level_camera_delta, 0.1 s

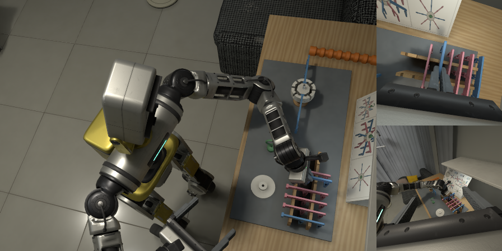R -90 930 179, 67 29 68, 73 -10 -67, 110. L 207 1304 380, 40 91 -11, -26 0 -97, 5. Base. Camera 1443, -14 90 41, 99 16 0

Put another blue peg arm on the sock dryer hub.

R500500500 L501449504500500500495 B500500500
